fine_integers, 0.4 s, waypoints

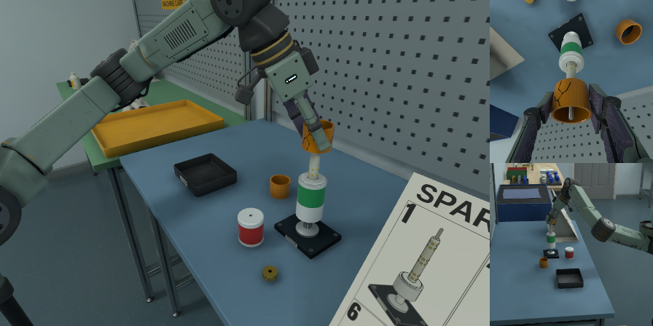R 792 -74 234, 48 -11 -87, 22 98 0, 51. Base. Camera 536 -465 429, 27 83 -49, 95 -32 -2
79233,-7382,23442,2903,26098,-784,5078,0,0,0

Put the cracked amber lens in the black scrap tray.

77375,-4069,30465,2864,26085,-722,4626,-11,-3,1
